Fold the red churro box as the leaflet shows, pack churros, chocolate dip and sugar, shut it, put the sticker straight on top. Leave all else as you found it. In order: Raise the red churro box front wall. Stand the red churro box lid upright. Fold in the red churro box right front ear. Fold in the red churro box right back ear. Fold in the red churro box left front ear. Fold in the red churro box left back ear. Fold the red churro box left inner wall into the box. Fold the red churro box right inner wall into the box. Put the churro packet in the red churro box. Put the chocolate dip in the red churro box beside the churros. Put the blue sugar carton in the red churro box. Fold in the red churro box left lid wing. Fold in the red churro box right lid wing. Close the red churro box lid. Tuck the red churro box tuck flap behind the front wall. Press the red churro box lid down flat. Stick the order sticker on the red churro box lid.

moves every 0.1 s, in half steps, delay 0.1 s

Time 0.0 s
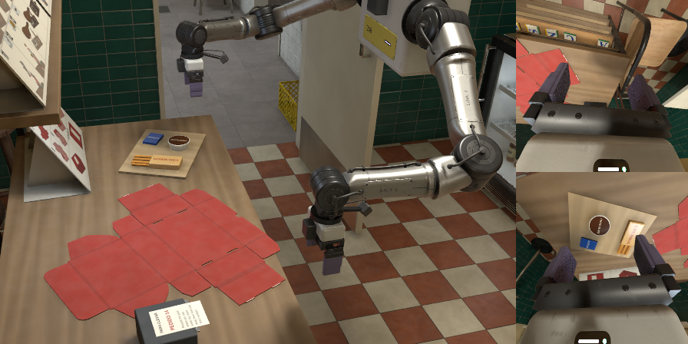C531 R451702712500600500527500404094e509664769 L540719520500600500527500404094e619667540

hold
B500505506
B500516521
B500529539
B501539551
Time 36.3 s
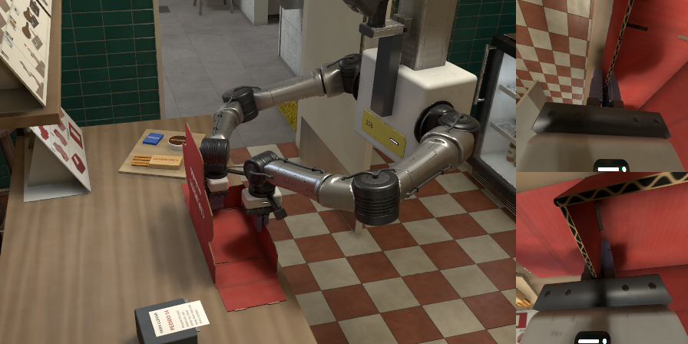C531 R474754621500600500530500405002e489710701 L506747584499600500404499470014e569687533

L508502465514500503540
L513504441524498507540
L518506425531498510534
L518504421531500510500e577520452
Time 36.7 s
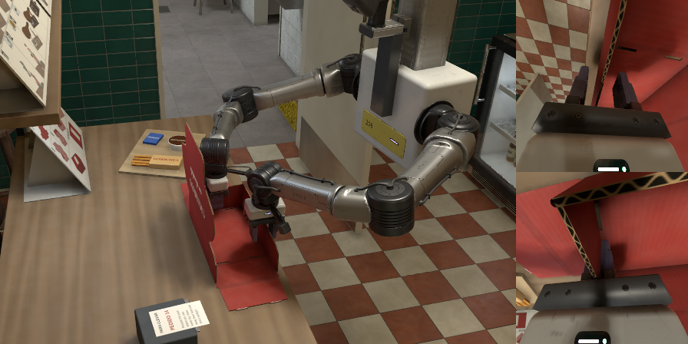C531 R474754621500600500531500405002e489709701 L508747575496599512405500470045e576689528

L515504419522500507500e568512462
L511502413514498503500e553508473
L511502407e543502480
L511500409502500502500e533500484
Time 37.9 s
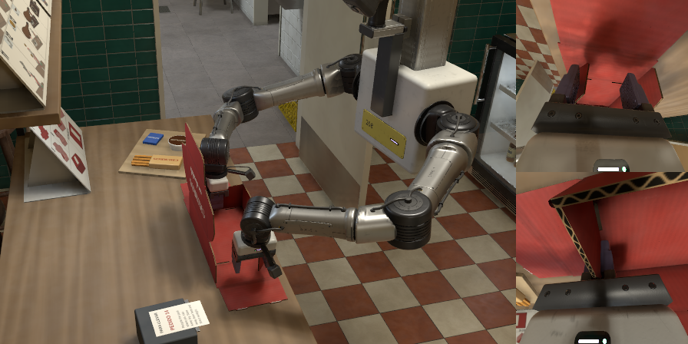C531 R474754621500600500531500405002e489709701 L499748549491596527405500470066e584693522

L470500576e456498529
L478500577500500500528e461496526
L495500522e490498507
L511502455e521498485
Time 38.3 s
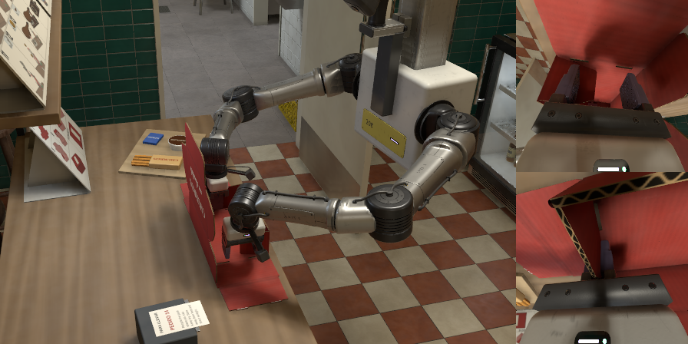C531 R474754621500600500531500405002e489709701 L493747563492596526405500470066e576693528

L521502417
L517500413
L507500415
L496500422
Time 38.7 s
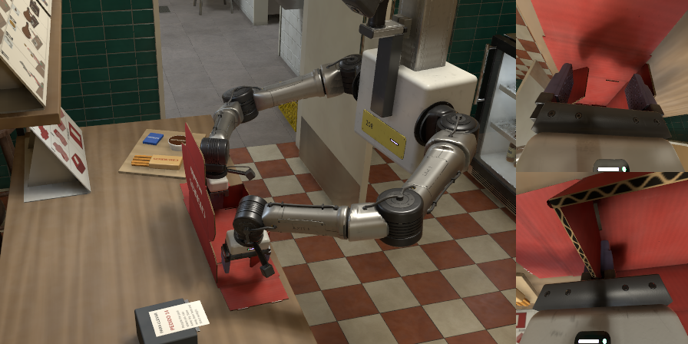C531 R474754621500600500531500405002e489710701 L496747547491596527405500470089e580693525

L477502447
L464502472
L471502492
hold
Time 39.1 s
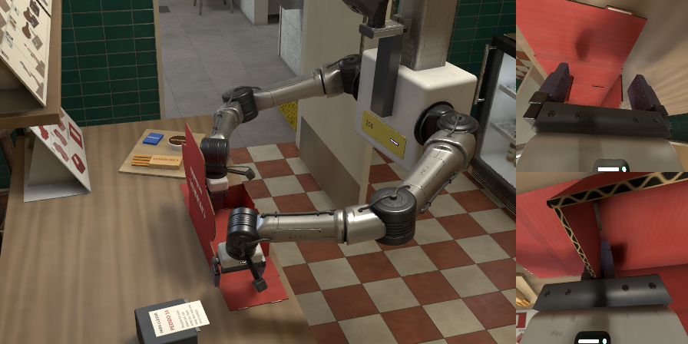C531 R474754621500600500531500405002e489710701 L491747537491596527405500470094e577694527

hold
hold
hold
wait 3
L501502518500498500500e498494500
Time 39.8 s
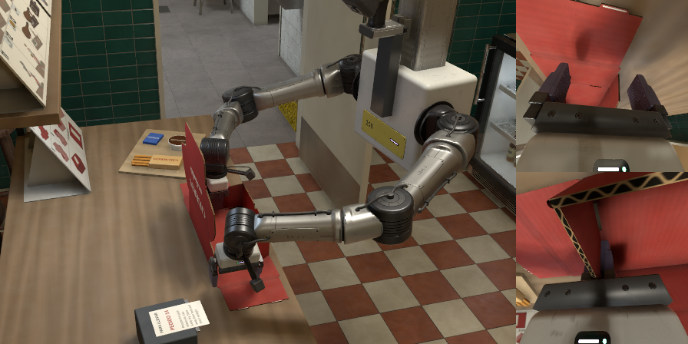C531 R474754621500600500531500405002e489710701 L490748537491596527405500470094e576694528

L506502534e506492496
L524500541
L542500540
L541500544
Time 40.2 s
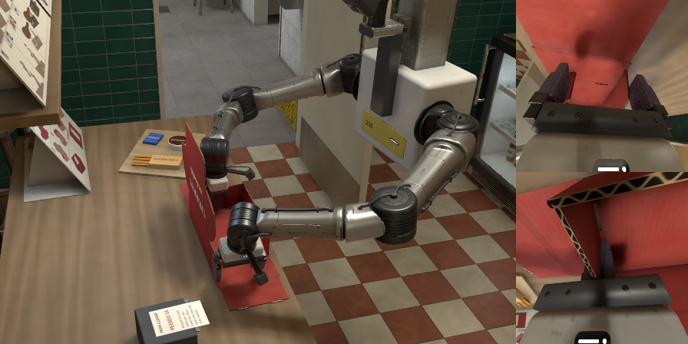C531 R474754621500600500531500405002e489709701 L494748543491596526405500469094e578693527

L525502551
L504502562
L488500569
L475500584e461496526
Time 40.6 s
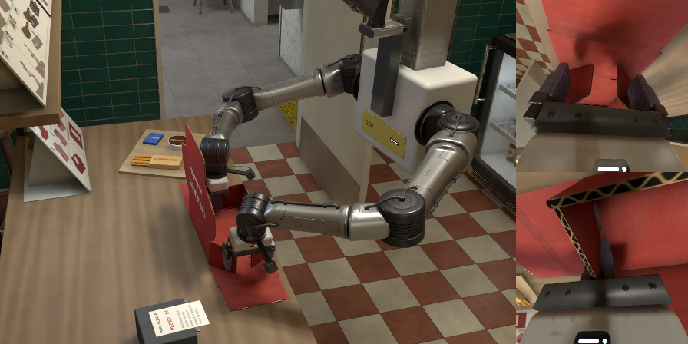C531 R474754621500600500531500405002e489709701 L497748554491596526405499468094e581693524

L467500592e452496535
L463500596e442498543
L467500592
L490500563
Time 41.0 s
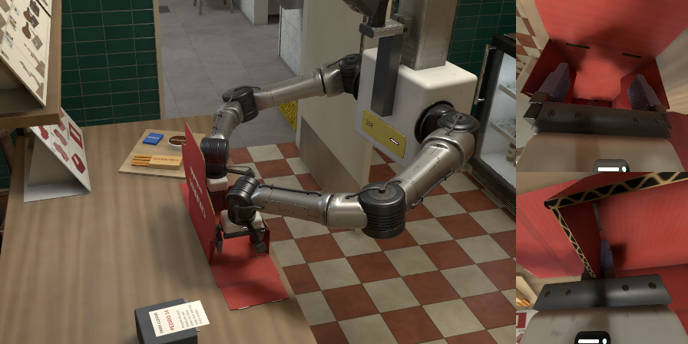C531 R474754621500600500531500405002e489709701 L490748572491596526405500469094e572693531

L512500529
L506502504
L486502495
L476502493
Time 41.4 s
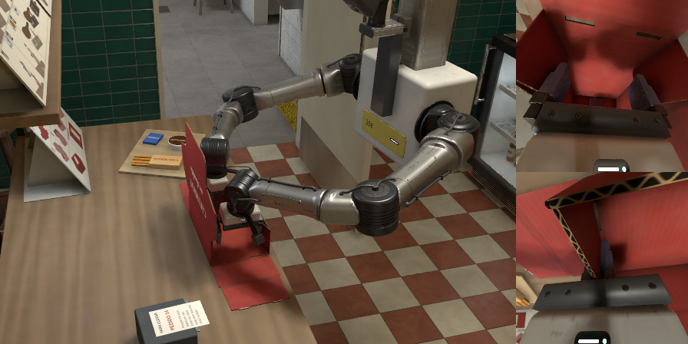C531 R474754621500600500531500405002e489709701 L490748578491596526405499469094e569693533

L479500487
L508500461
L536500430
L549500405e557494451
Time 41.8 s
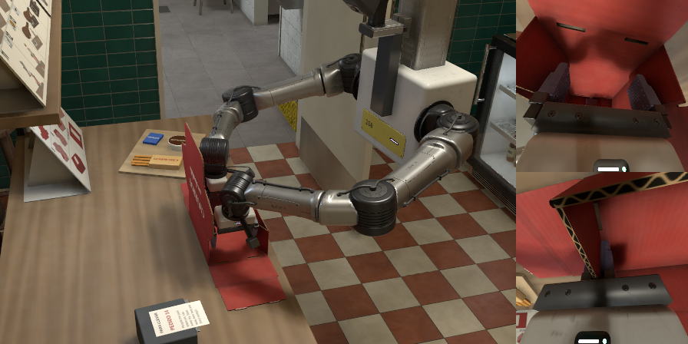C531 R474754621500600500530500405002e489709701 L490748570491596526405499469094e571694532

L544500397500498498460e556494457
L535496404504488494460e550492465
L529490418509476489460
L524482437515464483500
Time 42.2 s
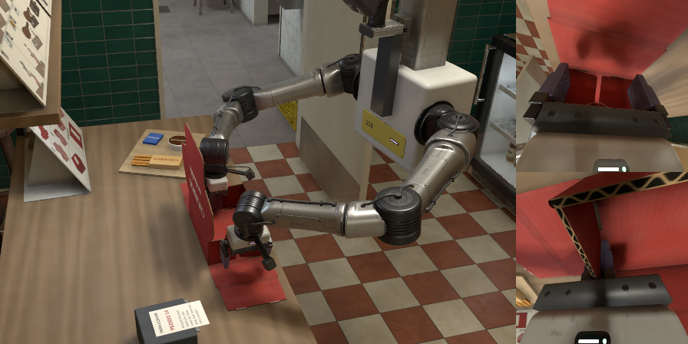C531 R474754621500600500530500405002e489710701 L498747550492595529408504461094e581693524

L521478449521452479500
L517478455523446475460
L518476459523444475460
L516474459523444475460e516488491
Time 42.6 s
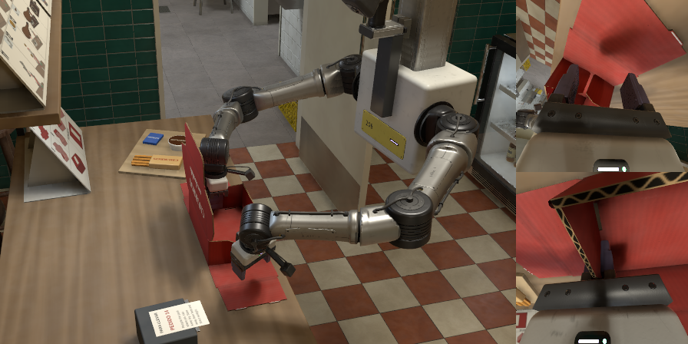C531 R474754621500600500530500405002e489710701 L501742541495592540427524436064e584692522

L516476459523446477460
L512478465519454481460
L512486473515466483460
L507492486509480489500
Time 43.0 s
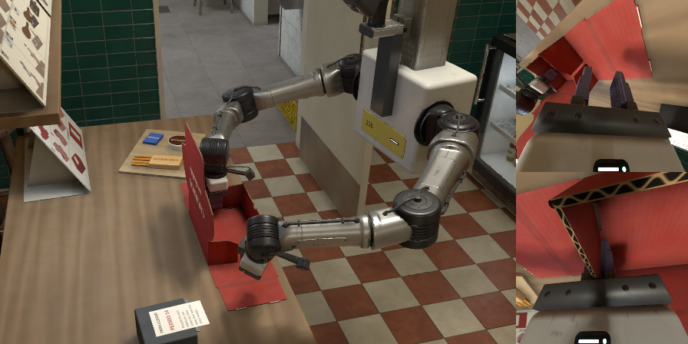C531 R474754621500600500530500405002e489709701 L504737532492585552462545419023e588691520

hold
hold
L502500500
hold
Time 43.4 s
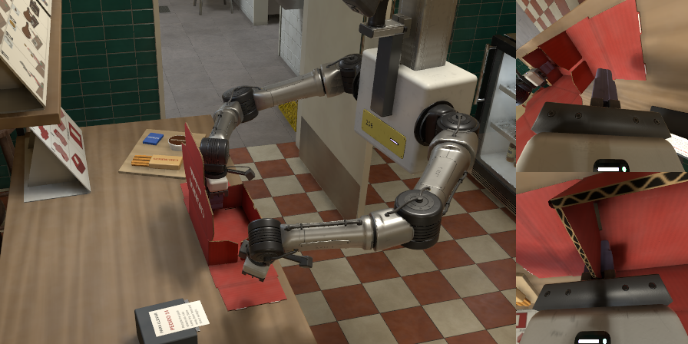C531 R474754621500600500530500405002e489709701 L504736532492585553466547419000e589691520

hold
L505508486506488494500
L510516469511472487500
R502512502496500498500 L515522453517458481500
R502512504490500497500 L517524443521452479500
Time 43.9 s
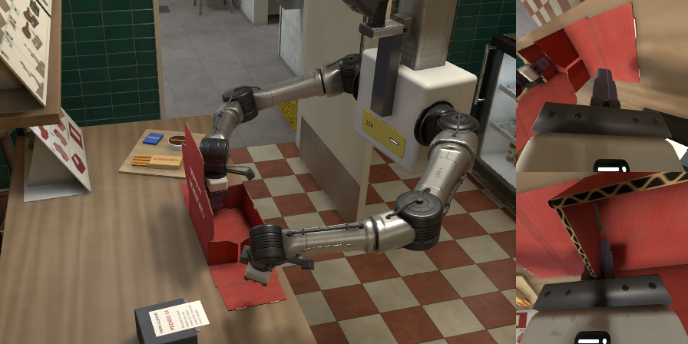C531 R474754621500600500530500405002e489709701 L505738528490583555476552418000e589692520

R502512504486500495500 L517528439523448477500
R502512504486500495500 L513532445521448477500
R502512502486500495500 L507550474515464483500e502522506
R502512502488498495500 L498564508508482492500e494526506
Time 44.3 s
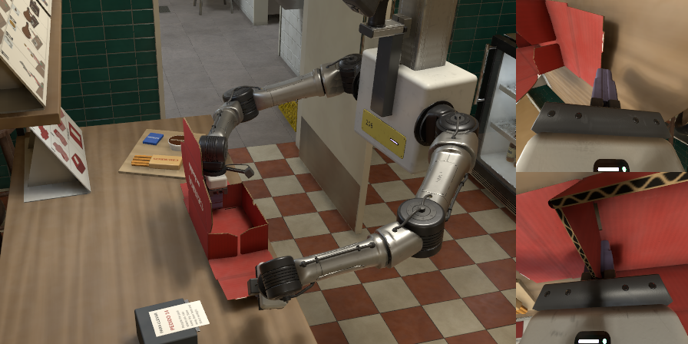C531 R473754621502600491530491405002e490711705 L508743516482576563515565426000e591697519

R502512502492498496500 L485552551e496518504
R502512502498500498500 L476524577e504512502
R504512500508500502500 L480506567e502504500
R504512500516500503500 L488504543
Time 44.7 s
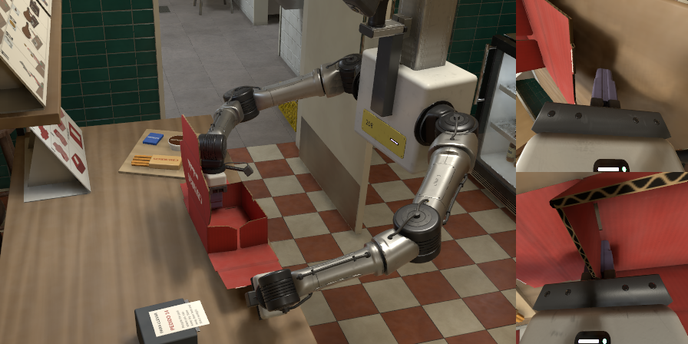C531 R473754621504599486530485406002e490712708 L505753525479574564523567429000e590701520

R504512500520500505500 L492502531504500502500
R504512500518500505500 L490498535508500504514
R504512500512498503500e499490482 L492490531516500505500
L495478522523500509528
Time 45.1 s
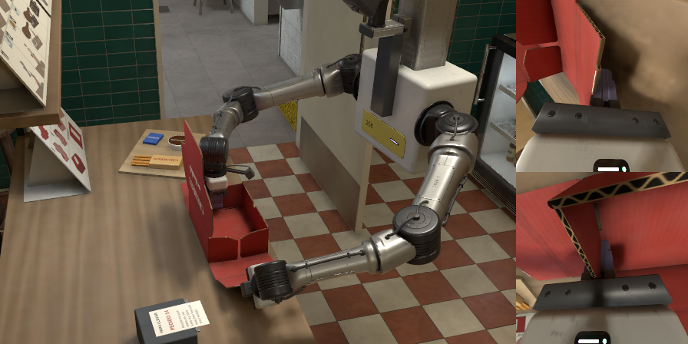C531 R474754621500600498530498405002e489710702 L502753532479572565522569431000e590702521

L497470520527500509500
L493466524527500509534
L490466535527500509500
L488466543524500507530
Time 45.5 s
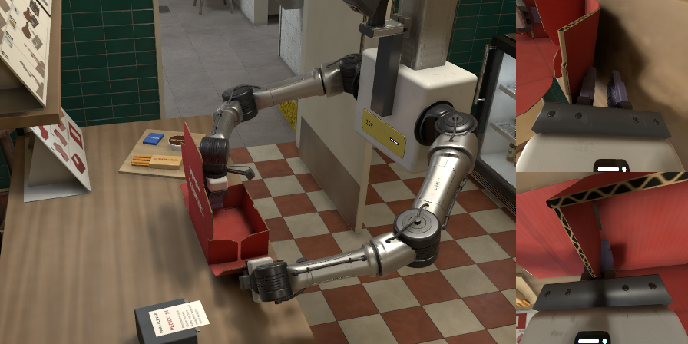C531 R474754621500600499531499405003e489709702 L501747537475558577518581444026e591705521

L487472549518500505500
L487480551510500503515e494496500
L485484553e492490500
L483484557498500500500
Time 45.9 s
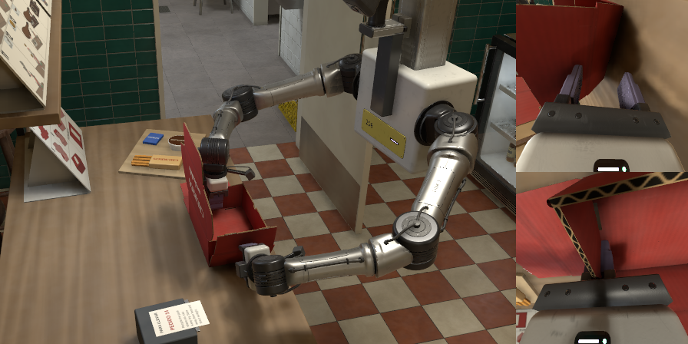C531 R474754621499600500531500405002e489709701 L498741547473546584514589456059e590706522

L483488559490500497500
L483492557484500495500
L487496551475500491500
L489498545467500488497
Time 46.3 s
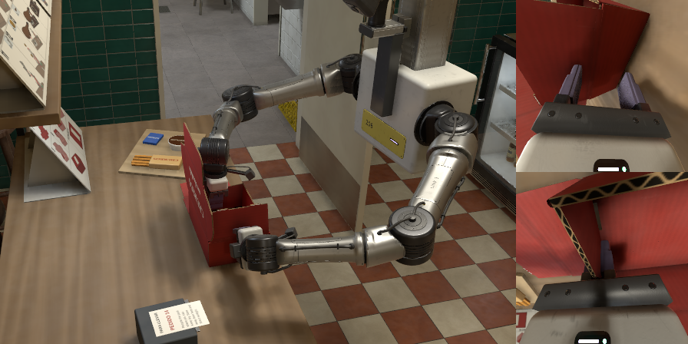C531 R474754621499600499531500405002e489709702 L493738560474554580517584449059e586701522

L490500539457502486500
R504514502504500500500 L490504539453502485500e459434516
L494512530449500483500
L497520518445500483500
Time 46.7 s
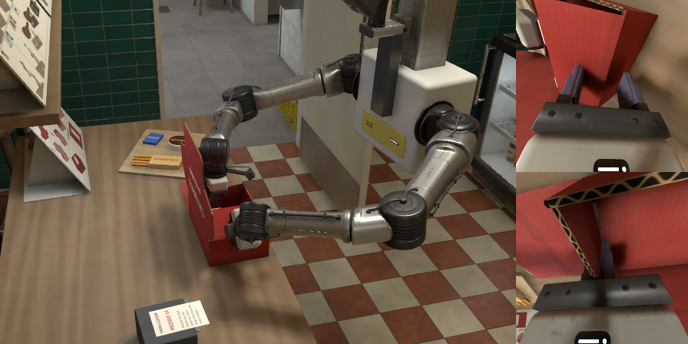C531 R474754621499600500531500405002e489709701 L491738567481578560524563426056e579689525

L500528508443500483500
L500532504445500481500
L502536500449500483500
L502538500455500485496e456470543
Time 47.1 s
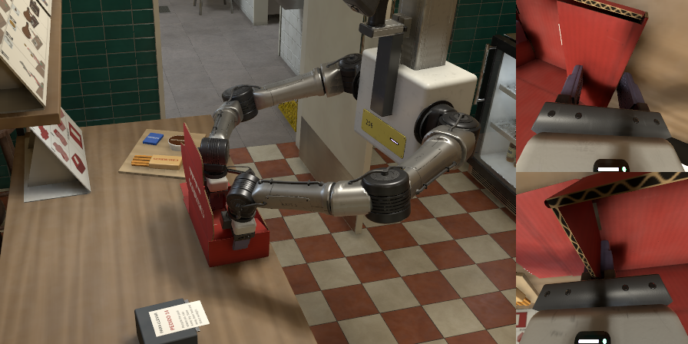C531 R474754621499600500531500405002e489709701 L491742569490595529529531409056e571681531

L504540498459500486500
L504538496463500488482
L507526490469500490500
L509510481478500493470
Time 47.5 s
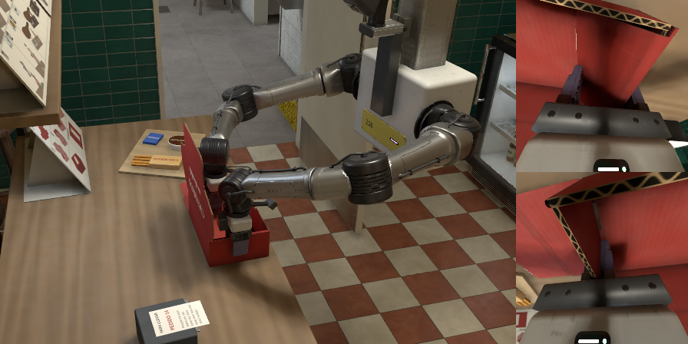C531 R474754621499600500531500405002e489709701 L491750568500600500530500405056e563677539

L509502479488500497500
L509500481496500498460
L507500486500500500460
L505500490500500500460
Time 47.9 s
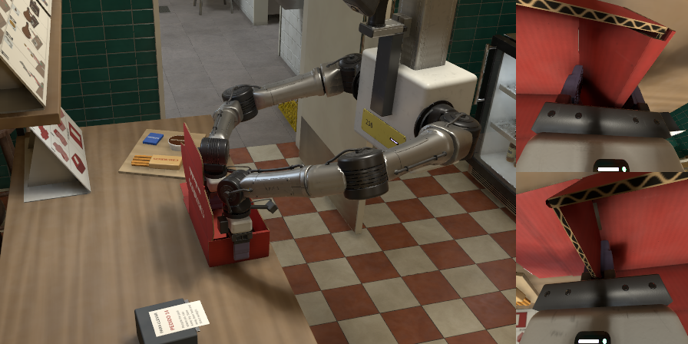C531 R473754621499600500531500405002e489709701 L492751565503599490530490405055e561676541

L504500492500500500460
L506500492498500498462
hold
hold
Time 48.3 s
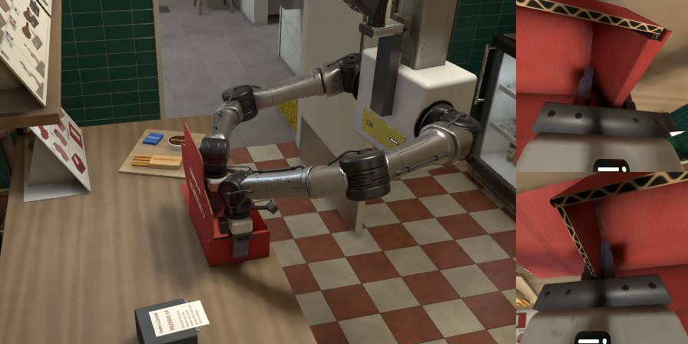C531 R474754620500600499531499405002e489709701 L492751564502600491530491405025e562676540

L504508496
L504506500494500498500
hold
hold
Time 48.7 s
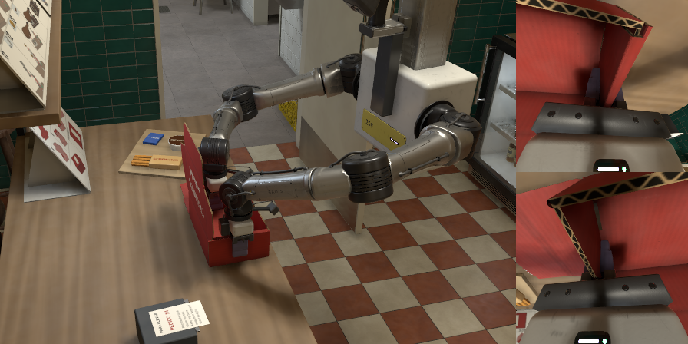C531 R474754620499600499531499405002e489709701 L492750563502600494530493405011e564677538

L502510504502500500508
L500516506510500503500
L502524506506498502500
L502530506502498500508
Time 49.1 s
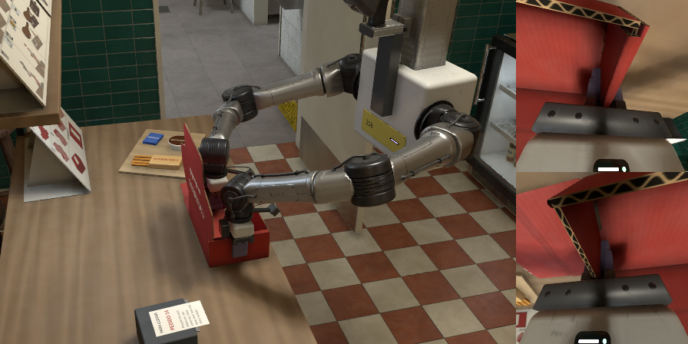C531 R474754620499600500531500405002e489709701 L492751563500600499530499405009e565678537

L502532506
R502512506 L502520506500500500508
hold
hold
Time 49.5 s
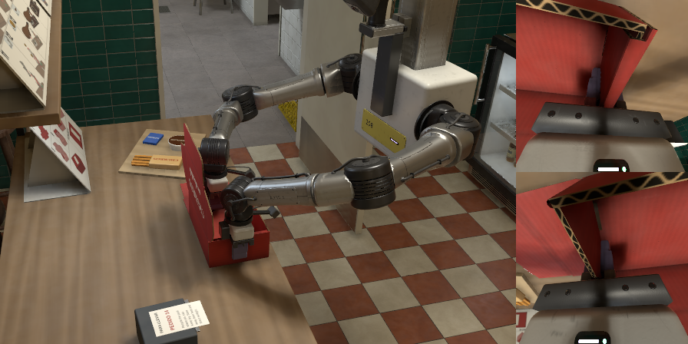C531 R474754620499600500531500405002e489709701 L492752563500600499531499405009e565679537

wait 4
R502510504502500498537 L502514506502500500490e494502504
R502506504 L502510504
R500502504 L502506504
R498496502 L504502504
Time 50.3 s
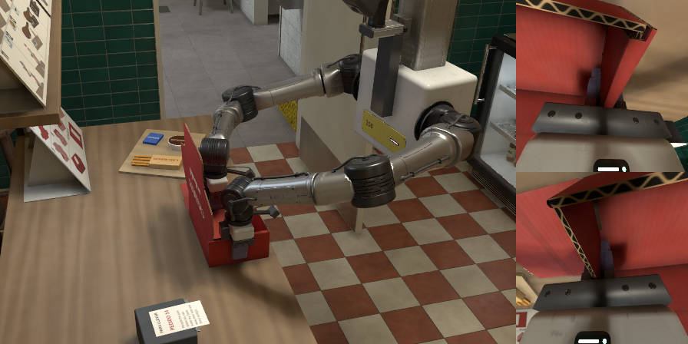C531 R474754620499600500530500405002e489709701 L492752563500600500531500405009e565679537

R490476497 L502500504
R481456483500500502500
R469452452491500519500
R468468424486500537500
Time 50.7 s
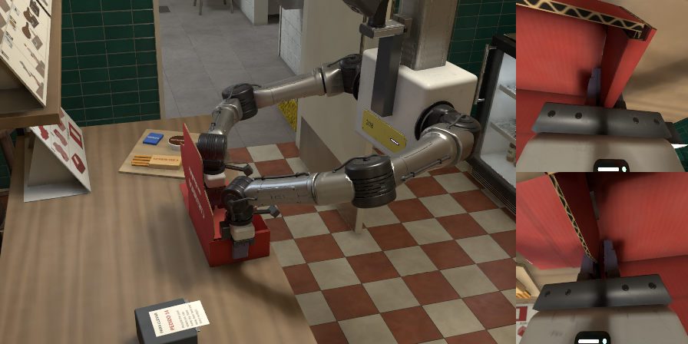C531 R471748618497600500531501405015e489706699 L492752564500600500531500405009e565679537

R481488405484502543500
R492498402486500541500
R500500434491500525500
R501496478e503494488 L500500502500502500500
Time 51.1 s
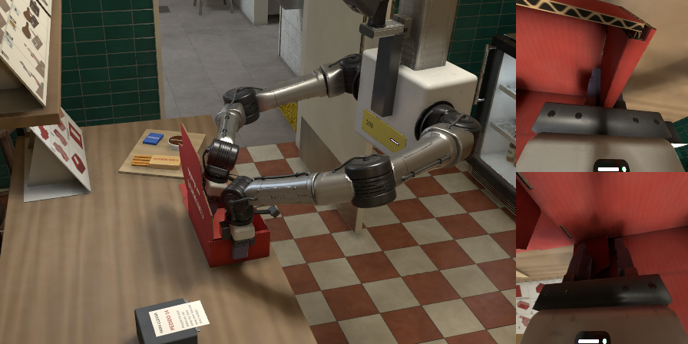C531 R467746599469595491531500405040e490704687 L492752564500600500532500405009e565678537

R499488522494498496500e492494533
R503478552489496489500e484494567
R508468576485496481500
R511458590481496477460
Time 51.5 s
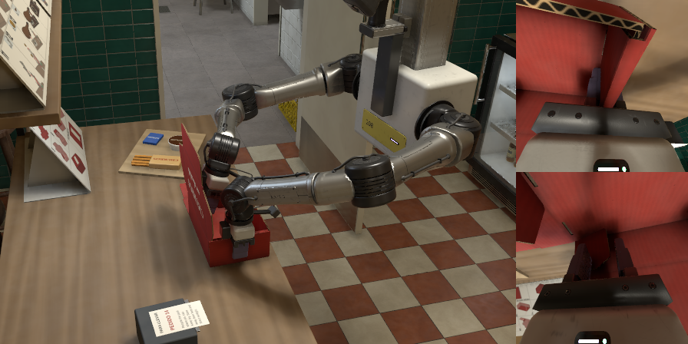C531 R468741607475595483532491406039e488703696 L492752564499600500531500405009e565678537

R512456599479496475500
R508464602480494473500
R498480604480494473500
R486494605478494473500
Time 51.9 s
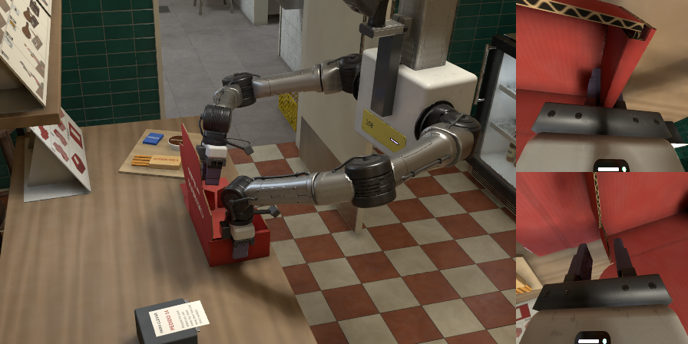C531 R470734625491595470532474409032e488704715 L492752564500600500531500405009e565678537

R478504605480496473500
R476506602480496473500e530504596
R479506587483496477500
R484504569487496483500
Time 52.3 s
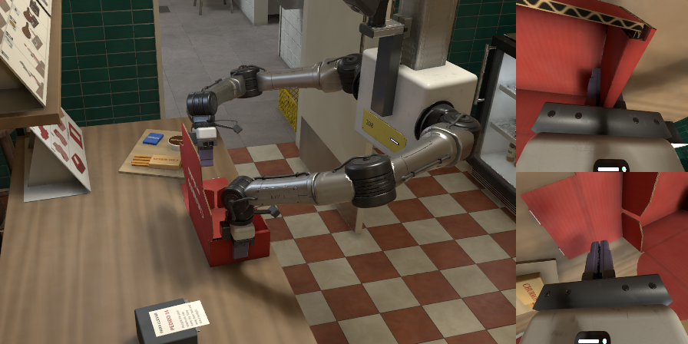C531 R465734649511589455528454416000e495706743 L492752564500600500531500405009e565678537

R490502537
R497502512
R500500498500500500500
hold
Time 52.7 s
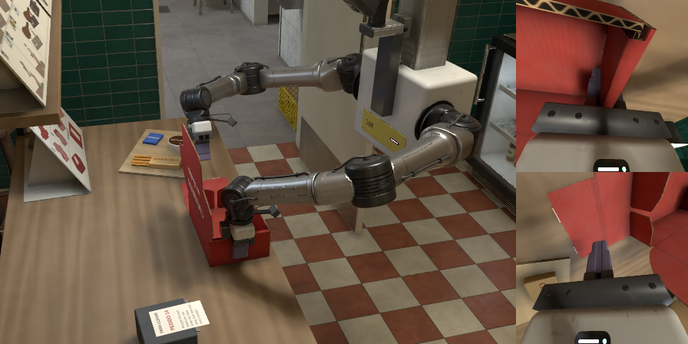C531 R463735654515587453527450417000e496706746 L492752564499600500531500405009e565678537

R500500500
hold
R495506512496500498500
R486518533490500497500 L502498502500498500500
R477532559482498493500 L504498502502496500500
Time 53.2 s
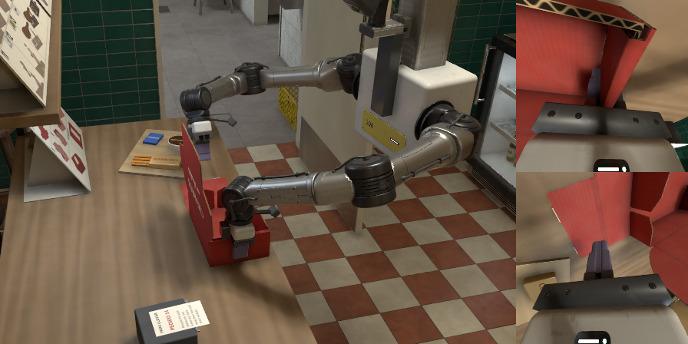C531 R463735655516586452526449418000e497706747 L492752564500600500531500405009e565678537

R470542578473498491500 L502498500508498502500
R474556566476498493500 L500498498512500505500
R488572527486498495500 L500498498514500505500
R500566496494500496500 L502498496514500505500
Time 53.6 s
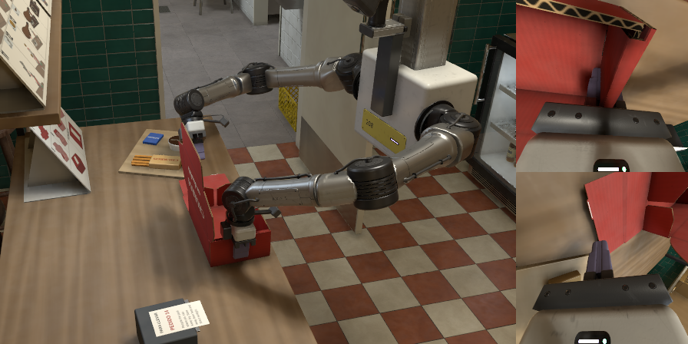C531 R458744668521577439524436427000e503711757 L493752564498600504532505405009e566679535

R501534490 L502498494514498505500
R507508478 L500500498512500503500
R519504443500500502500 L498500500506500502500
R524506427e484510465 L498498500498500500500
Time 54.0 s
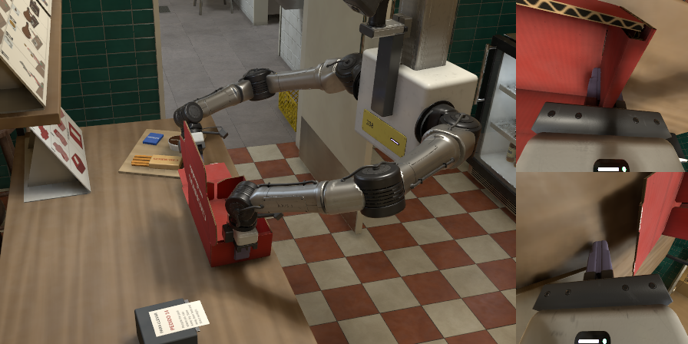C531 R458752667522574437523433429000e504715755 L493752563495599514532515406009e569682532

R519506443 L500498500488500497500
R512502463498500498500 L498500504482500495500
R512500469494500498500 L497500510482500493500
R510494471488500497514 L498500506486500495500
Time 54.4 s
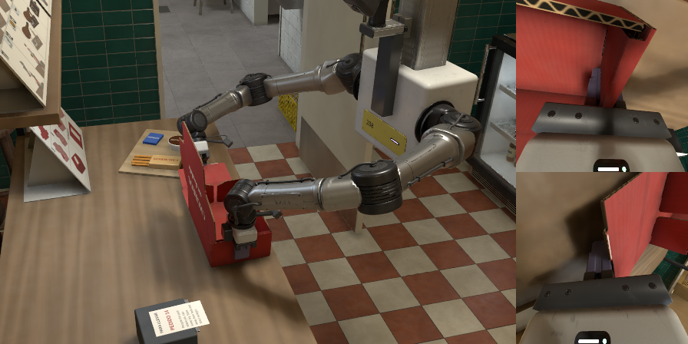C531 R462753654522574436524432430000e501718748 L493752564498600505532505406009e566679536

R509484475480500493500 L500498500492500498500
R507474480475500491528
R507466478473500491500 L500500500
R508462471473500491540
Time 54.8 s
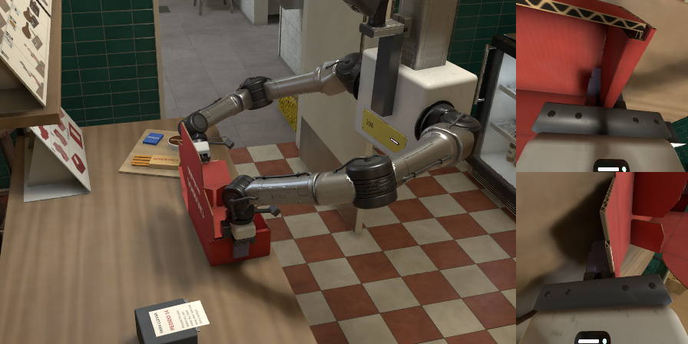C531 R464750649525564427520423439000e502720748 L493752564499600500532501405009e565679536

R512464465475500491534
R516468457480500493539
R517474451486500495500
R517480447492500496524
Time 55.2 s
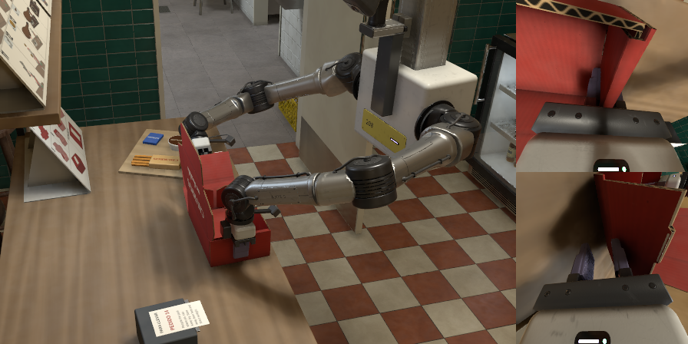C531 R466743642528549418516413454035e503723745 L493752564500600500532500405009e565679537

R519484443500500500500e484496467
R519486443506500504500e478486465
R519488443512500505500
R517494447520500507500
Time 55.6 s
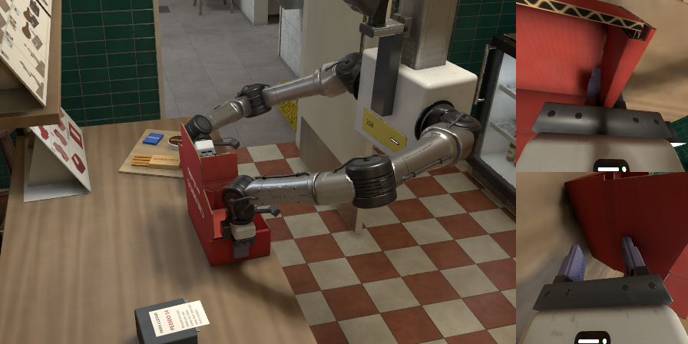C531 R471739629528549417516413454059e498722737 L493752564500600500532500405009e565679537

R517496453529500508500
R514498459537500512500
R512500465545498515500
R512506469551498517497
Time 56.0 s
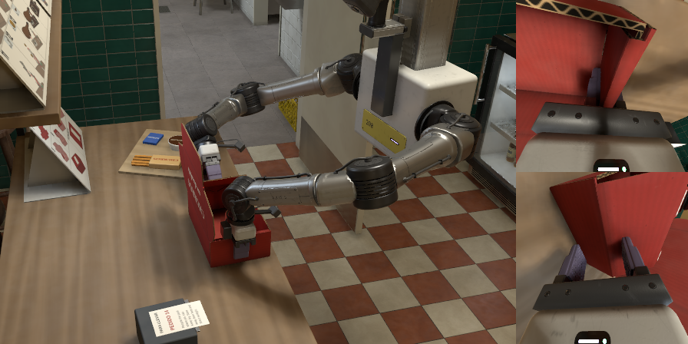C531 R473738621525565428520424439058e494717729 L493752563499600500532501405009e566679536

R507514480555500519500
R503522490555500519500
R502530496555500519500
R502534498553500517500e490462428
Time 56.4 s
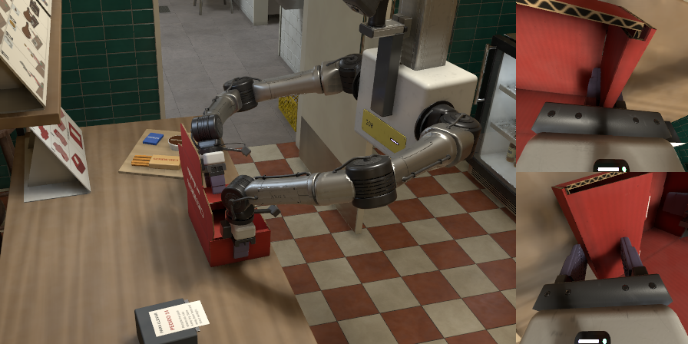C531 R475740616515589457529455416055e489707715 L493752564500600500532500405009e565679537

R500538500547500515500
R500540502543500514496
R500542504539500514500
R498530508533500512486
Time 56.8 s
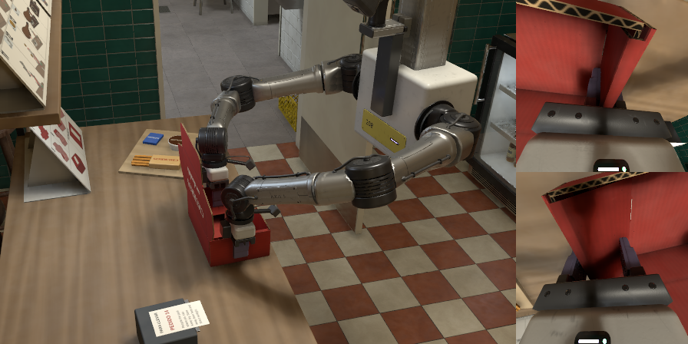C531 R475747616504599490532489406051e487701701 L493752564500600500532500405009e565679537

R495514516527500509500
R495506518516500505490
R495504516508500502490
R497504514502500500490
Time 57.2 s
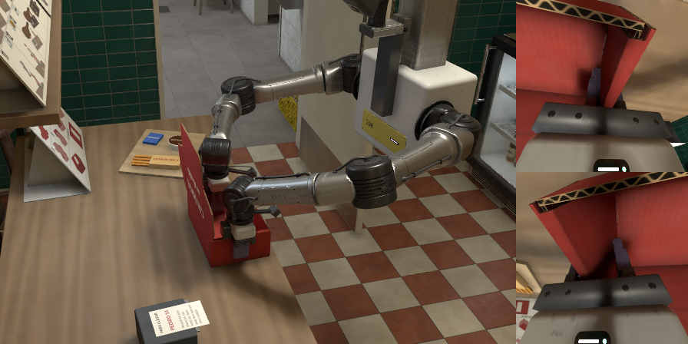C531 R474751619497600509532509406035e488699695 L493752564500600500532500405009e565679537

R497504514502500500490
R497504512504500500490
R497504510504500502490
R497506510506502502490
